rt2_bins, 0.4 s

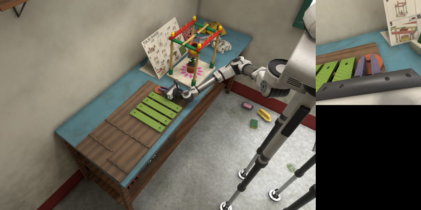R 880 10 38, 97 -1 -26, -1 -100 0, 14. Base. Camera 229 929 1189, 38 -52 -76, -81 -59 -1

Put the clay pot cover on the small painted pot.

0 99 114 162 128 128 138 255 128 128 128
